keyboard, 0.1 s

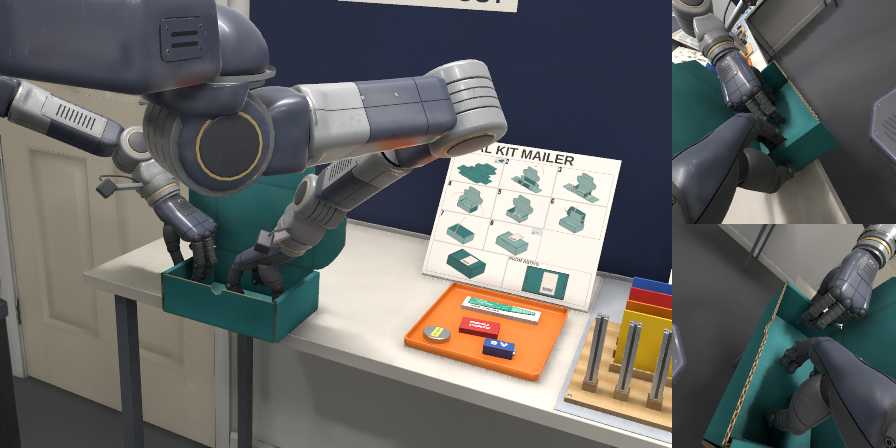R -106 527 1057, 2 100 4, -83 0 55, 58, tips 14 13 124, 24 89 125, 6 83 125, -10 40 64, -21 39 58. L -230 506 1126, 5 100 0, -88 5 47, 4, tips 16 -39 124, 23 -59 124, 6 -58 123, -10 -44 56, -22 -41 51. Base. Camera 1344, 2 33 94, 100 -5 0

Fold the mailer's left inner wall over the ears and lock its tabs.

R> x1 L> x4 index 0 -1 0
